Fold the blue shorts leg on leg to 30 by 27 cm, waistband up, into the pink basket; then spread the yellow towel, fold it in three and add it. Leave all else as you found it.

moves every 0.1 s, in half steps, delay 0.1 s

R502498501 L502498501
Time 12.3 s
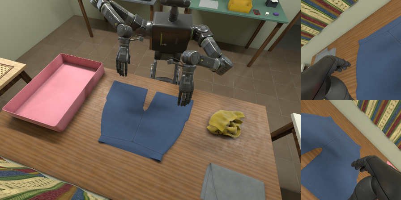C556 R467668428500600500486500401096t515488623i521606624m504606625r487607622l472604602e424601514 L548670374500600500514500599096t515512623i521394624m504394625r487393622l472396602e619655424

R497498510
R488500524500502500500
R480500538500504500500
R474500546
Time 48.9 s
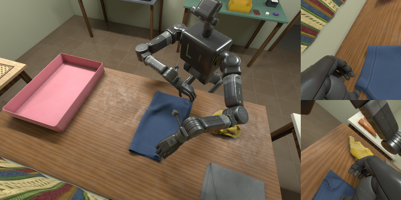C556 R566696391515599497595484472055t515512624i521581626m504582625r487582622l472584609e493662461 L523692305494600503588504548032t515477624i521430625m504430625r487429621l473428610e617668341

R504526501497482495500e513524490
R507526501498482493500e513524490
R506528499498484493500
R507534501498488496500
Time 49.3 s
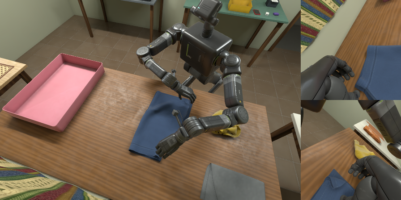C556 R567702391520598497597480484055t515512624i521581626m504582625r487582622l472584609e495667459 L523692305494600503588504548032t515477624i521430625m504430625r487429621l473428610e617668341

R506540502
R507540503
R512536504500500500500
R521524506
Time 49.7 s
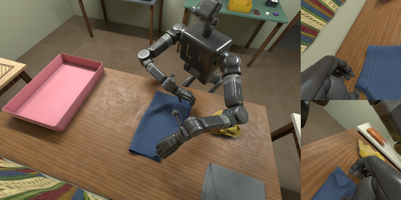C556 R569710391521598497597479487055t515512624i521581626m504582625r487582622l472584609e497673459 L523692306494600503588504548032t515477624i521430625m504430625r487429621l473428610e617668341

R531510507
R539500508
R545498511e510496485
R544498509
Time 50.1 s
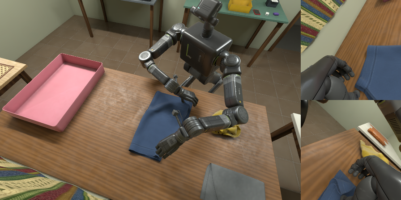C556 R576711392521598497597479487055t515512624i521581626m504582625r487582622l472584609e499674457 L523692305494600503588504548032t515477624i521430625m504430625r487429621l473428610e617668341

R542498511
R541496510
R541496510
R539498508
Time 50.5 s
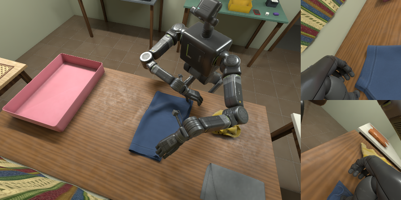C556 R584711393520598497597479487055t515512624i521581626m504582625r487582622l472584609e501673454 L523692305494600503588504548032t515477624i521430625m504430625r487429621l473428610e617668341

R541498510
R542496508
R542494508
R535494508e515492484
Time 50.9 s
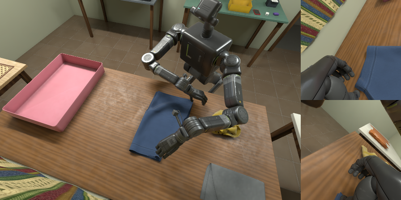C556 R592711395521598498597479487055t515512624i521581626m504582625r487582622l472584609e504673451 L523692305494600503588504548032t515477624i521430625m504430625r487429621l473428610e617668341

R525492504e510490488
R512488504
R505486504
R500480503
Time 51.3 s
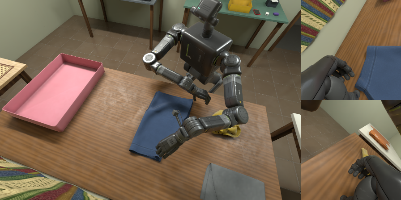C556 R595709395521598497597479487055t515512624i521581626m504582625r487582622l472584609e505671450 L523692305494600503588504548032t515477624i521430625m504430625r487429621l473428610e617668341

R499476502
R499472502
R497470503
R499468504
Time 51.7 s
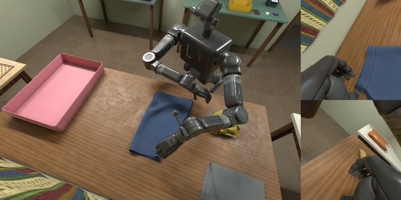C556 R595704395521598497597479487055t515512624i521581626m504582625r487582622l472584609e505669449 L523692306494600503588504548032t515477624i521430625m504430625r487429621l473428610e617668341

R499468504
R497468503e495474496
R497470503e495468496
R497480503e497478497
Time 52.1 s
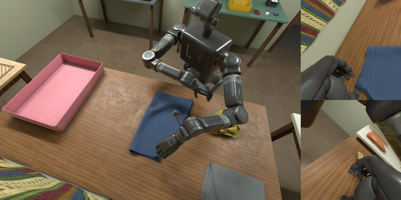C556 R594699395521598497597479487055t515512624i521581626m504582625r487582622l472584609e504664449 L523692305494600503588504548032t515477624i521430625m504430625r487429621l473428610e617668341

R500490503e500492497
Re501500498
hold
hold
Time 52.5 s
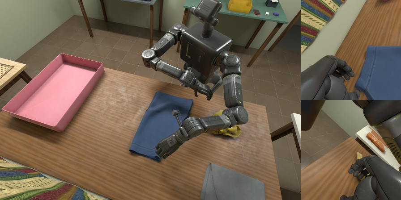C556 R594698395521598497597479487055t515512624i521581626m504582625r487582622l472584609e504663449 L523692305494600503588504548032t515477624i521430625m504430625r487429621l473428610e617668341

R486490502500506503500t500498500i500502500m500502500r500502500l500501500 Lt500506500i500494500m500494500r500494500l500493500
R468482498502514504500e479468514 L500498503500498500500t500512500i500488500m500488500r500488500l500490500
R454474497502520507500e470454522 L497498503500496500500t500512500i500488500m500488500r500488500l500488500
R448474497502522507500e470456525 L497496503500494500500
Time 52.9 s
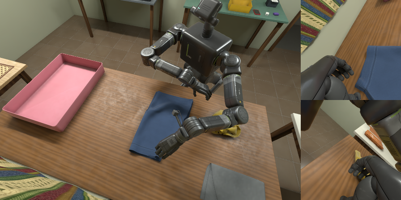C556 R589695395518598497596482479058t515510624i521583626m504583625r487584622l472585609e500658451 L523692305494600503587504549052t515486624i521420625m504419625r487419622l472418610e617668341

R446470497502524507500e472460526 L499496504500494497500
R440468495504526508500e472458529 L500496503500494497500
R434466496505528509500
R430466495505530509500 L497496503500494500500
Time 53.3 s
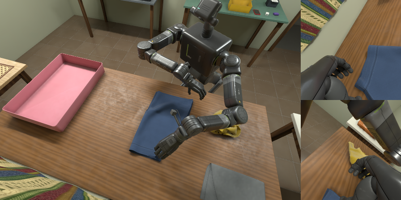C556 R577690393512599497592488463058t515510624i521583626m504584625r487584622l472585609e495650457 L522692306495600503585503552058t515490624i521417625m504417625r487416622l472414610e616668341

R427468495504532511500 L497496503498494499500
R423470494504534511500 L496496505498492499500
R418476496506536512500e479454539 L499496504498492499500
R414482498507536511500e480458541 L499496504500492500500
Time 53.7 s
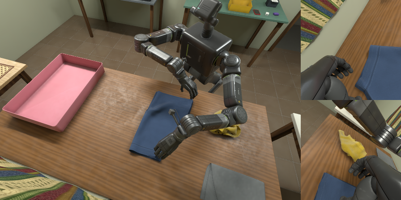C556 R562684392505600498582495442058t515510624i521583626m504584625r487584622l472585609e490641465 L522692306495600502582503557058t515490624i521417625m504417625r487416622l472414610e616668341

R410488497504536508500e479466545 L499496502500492497500
R407494497502536504500 L497498503500492497500
R403496496500536503500 L496498505500492497500
R400498500500536503500 L496498505498492499500
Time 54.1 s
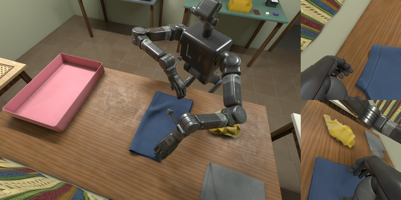C556 R544683391501600500565499424058t515510624i521583626m504584625r487584622l472585609e485637474 L521692306497600502579502561058t515490624i521417625m504417625r487416622l472414610e614667341

R400498500500536503500 L497496503498492499500
R398498500500536500500 L500496503498492499500
R398498500500538500500e486494543 L499496504501492498500
R398500500500538500500e489492540 L497498503501492498500
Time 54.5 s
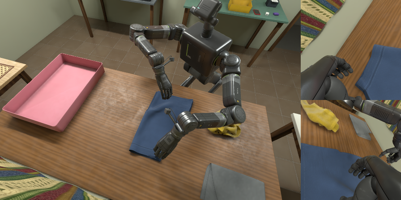C556 R526683390501600500548500412058t515510624i521583626m504584625r487584622l472585609e482637481 L521692306497600501576501565058t515490624i521417625m504417625r487416622l472414610e614667341

R398498500499536502500 L497498503500492497500
R398498500499536502500 L497498503498492499500
R399496501500536500500 L497496503498492499500
R401498502500536500500 L497496503498492499500
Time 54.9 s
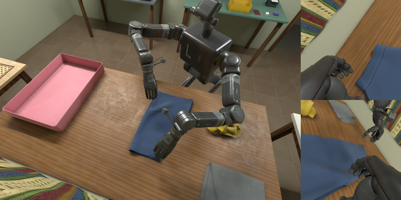C556 R504683389500600500521500402058t515510624i521583626m504584625r487584622l472585609e480636489 L520692306498600501572500569058t515490624i521417625m504417625r487416622l472414610e612667341

R402498504500534500500e497496513 L499496504500492497500
R405498503499532502500 L499496504500492497500
R409496504499532502500 L497496503500492497500
R412498504500532503500 L497496503498494499500
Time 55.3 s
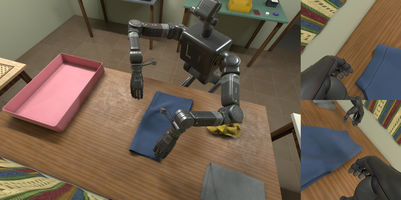C556 R485683389500600500499500400058t515510624i521583626m504584625r487584622l472585609e479636492 L520692306500600501568499573058t515490624i521417625m504417625r487416622l472414610e610667342

R417498505502530501500 L497498503500494500500
R419498505500528500500 L499498504500494500500
R425498504500526500500e503496497 L500498503501494498500
R428498504499524502500 L499496504498494499500
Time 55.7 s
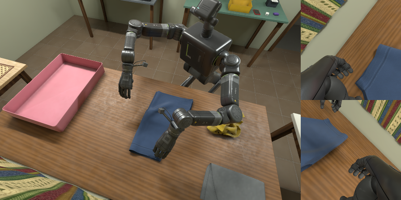C556 R469683390501600500480500402058t515510624i521583626m504584625r487584622l472585609e479636492 L519692307500600501565499576058t515490624i521417625m504417625r487416622l472414610e609667342

R435496504499522502500 L497496503498494499500
R439498505499520502500
R445498505500520500500 L500498503501496498500
R453498504500516500500
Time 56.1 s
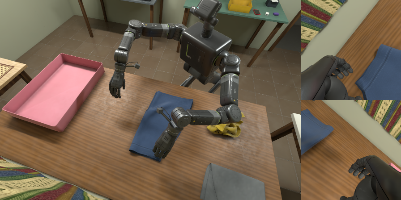C556 R457683390500600500466500406058t515510624i521583626m504584625r487584622l472585609e480636490 L519692307501600501563499578058t515490624i521417625m504417625r487416622l472414610e608666342

R472498503500510500500 L500498503500498500500
R489498504
hold
L502496501
hold
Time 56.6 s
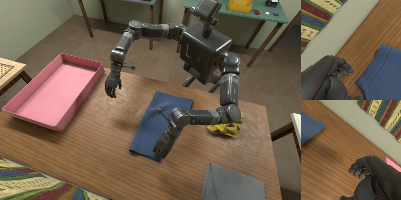C556 R453683390500600500462500408058t515510624i521583626m504584625r487584622l472585609e480636490 L519692307501600501562498578058t515490624i521417625m504417625r487416622l472414610e608666342

hold
L497496503 B500499501
L496496505 B500498503
L493498505498502499500 B501497505
L492498507 B501497506
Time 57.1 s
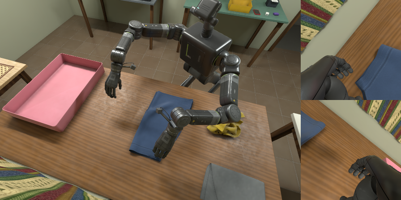C556 R453683390500600500462500407058t515510624i521583626m504584625r487584622l472585609e479636489 L519692307501600501562498579058t515490624i521417625m504417625r487416622l472414610e607666343

L489498507500504500500 B502496507
L487496507500504500500 B502495509
L487496507500504500500 B502493511
L482496509500506500500 B502493512
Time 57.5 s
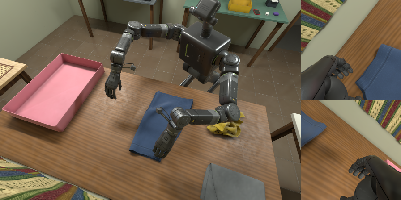C556 R453683387500600500465500407058t515510624i521583626m504584625r487584622l472585609e477636487 L519692306502600501562498579058t515490624i521417625m504417625r487416622l472414610e607666345

L481496511500506500500 B502492513
L478496511499506502500 B502492514
L478498511499506502500 B502491516
L477498512500508500500 B503490517
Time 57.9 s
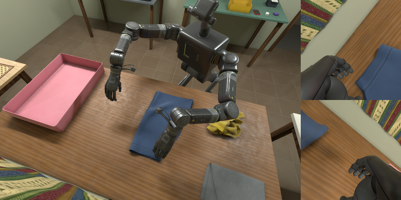C556 R454683384500600500468500405058t515510624i521583626m504584625r487584622l472585609e474636484 L519692307502600501562499579058t515490624i521417625m504417625r487416622l472414610e606666348

L474498513500508500500 B503489518
L472498513500508500500 B503489519
L472498513500508500500 B504488520
L472496513500510500500 B504488521
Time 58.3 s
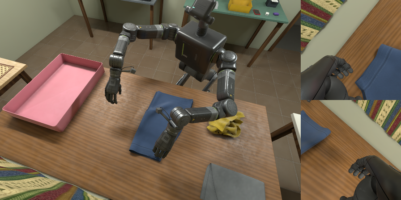C556 R455683378500600500474500404058t515510624i521583626m504584625r487584622l472585609e469636480 L519692307502600501562498579058t515490624i521417625m504417625r487416622l472414610e605666352

L469496513500510500500 B504487522
L467496515500510500500e472490506 B504487522
L467496515499510502500e475490506 B504486523
L465498515499510502500 B504486524
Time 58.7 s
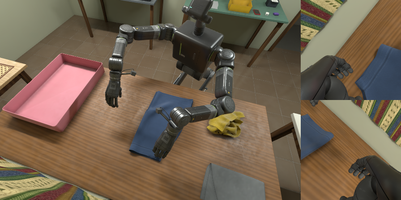C556 R457683372500600500480500402058t515510624i521583626m504584625r487584622l472585609e464636474 L519692307502600501562498579058t515490624i521417625m504417625r487416622l472414610e603664356

L466498517500510500500 B504486525
L465498515500510500500 B504486525
L465498515500512500500 B504485525
L463498517500512500500 B505485525
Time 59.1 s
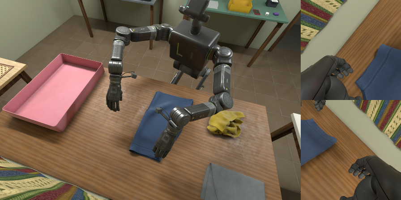C556 R459683365500600500487500401058t515510624i521583626m504584625r487584622l472585609e459636467 L519692307502600501562498579058t515490624i521417625m504417625r487416622l472414610e601663361

L463496517500512500500 B505485525
L463496517499510502500 B505485525
L466498517499510502500 B504486525
L465496518499512502500 B504486525
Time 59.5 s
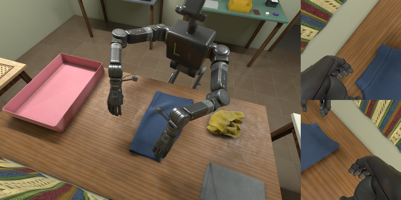C556 R462683359501600500495500400058t515510624i521583626m504584625r487584622l472585609e455636460 L518692307501600501562498579058t515490624i521417625m504417625r487416622l472414610e598663366

L467498515500512500500 B504485525
L465496515500510500500 B504485524
L465498515500510500500 B504486524
L465496515500510500500 B504487523
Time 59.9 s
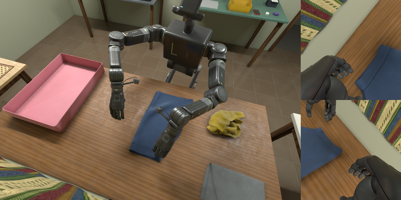C556 R466683352500600500502500400058t515510624i521583626m504584625r487584622l472585609e451636453 L518692307501600501562498579058t515490624i521417625m504417625r487416622l472414610e595662371

L472498513500510500500 B504487523
L472496513500510500500 B504487522
L470498515500508500500 B504488521
L470498515500508500500 B504488520
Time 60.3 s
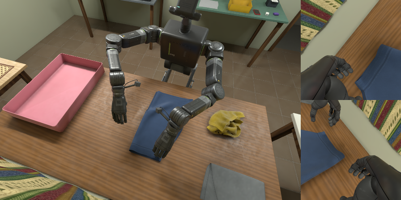C556 R469683347500600500509500400058t515510624i521583626m504584625r487584622l472585609e448636446 L518692307502600501562498578058t515490624i521417625m504417625r487416622l472414610e592661374

L472498513500508500500 B503489519
L476498511499508502500 B503489518
L478496511499508502500 B503490517
L480498512500508500500 B503491516
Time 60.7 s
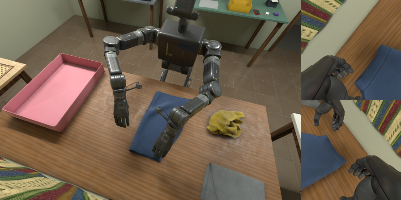C556 R473683342500600500514500401058t515510624i521583626m504584625r487584622l472585609e445636441 L518692307501600501562498579058t515490624i521417625m504417625r487416622l472414610e590660377

L480498509500506500500 B502492514
L482496509500506500500 B502492513
L485496509 B502493512
L488496508500504500500 B502494511
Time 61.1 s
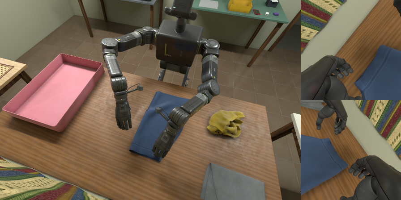C556 R475683339500600500518500402058t515510624i521583626m504584625r487584622l472585609e444636437 L518692307502600501562498578058t515490624i521417625m504417625r487416622l472414610e587659379

L489498507500504500500 B502495509
L489498507 B501495507
L492498507 B501496506
L495498506500502500500 B501497505
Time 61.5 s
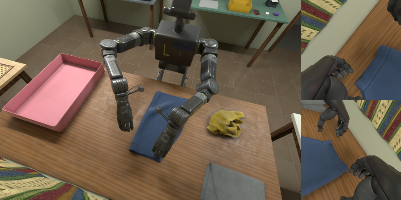C556 R477683337500600500521500402058t515510624i521583626m504584625r487584622l472585609e443636434 L518692307502600501562498579058t515490624i521417625m504417625r487416622l472414610e586659381

hold
L500498503
hold
hold
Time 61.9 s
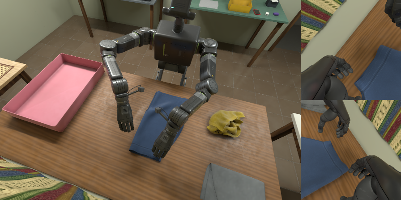C556 R477683336501600500521500402058t515510624i521583626m504584625r487584622l472585609e443636433 L518692307502600501562498578058t515490624i521417625m504417625r487416622l472414610e586659381

hold
hold
B505499500
B515498500
B525497500
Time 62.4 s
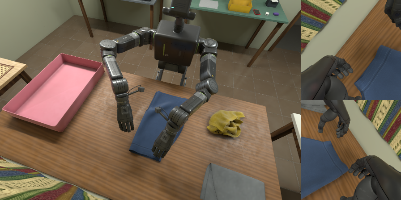C556 R477683336500600500521500402058t515510624i521583626m504584625r487584622l472585609e442636431 L517691307502600501562498578058t515490624i521417625m504417625r487416622l472414610e584659379

B527497500
B518498500
hold
hold
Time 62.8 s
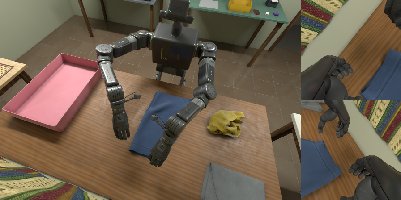C556 R472685325501600501521501402058t515510624i521583626m504584625r487584622l472585609e438636424 L513693296502600502562497578058t515490624i521417625m504417625r487416622l472414610e582659371

hold
hold
hold
hold
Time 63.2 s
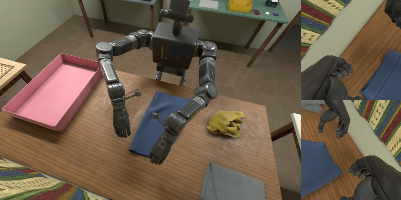C556 R473683328500600500521500402058t515510624i521583626m504584625r487584622l472585609e439636424 L514691299502600501562498578058t515490624i521417625m504417625r487416622l472414610e581659372

hold
hold
hold
hold
